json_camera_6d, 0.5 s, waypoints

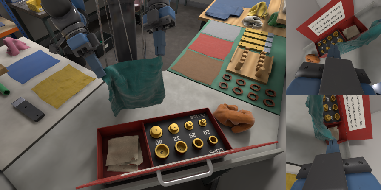R -136 -70 493, 47 83 30, 9 29 -95, 2. L 55 -140 490, 3 100 2, -82 2 58, 0. Base. Camera 625, -2 -64 -77
{"right": {"position": [-0.136, -0.070, 0.493], "rotation": [0.879, -0.473, -0.059, 0.094, 0.294, -0.951], "gripper": 0.002}, "left": {"position": [0.055, -0.140, 0.490], "rotation": [-0.578, 0.032, -0.815, -0.815, 0.020, 0.579], "gripper": 0.000}, "base": [0.000, 0.000, 0.000]}

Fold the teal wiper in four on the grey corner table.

{"right": {"position": [-0.148, -0.083, 0.483], "rotation": [0.911, -0.411, 0.030, 0.127, 0.210, -0.969], "gripper": 0.000}, "left": {"position": [0.054, -0.132, 0.497], "rotation": [-0.813, 0.015, -0.582, -0.582, -0.061, 0.811], "gripper": 0.001}, "base": [0.000, 0.000, 0.000]}
